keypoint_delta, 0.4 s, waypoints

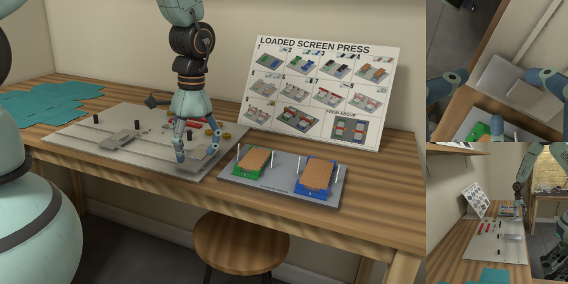R -44 363 729, -1 100 -4, 41 5 91, 74, tips 0 -45 147, 39 22 146, -39 23 147. Base. Camera 424, 1 42 91, 100 -3 0

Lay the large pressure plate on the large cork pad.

R499535502498500496503501504t500500500i500500500m500500500
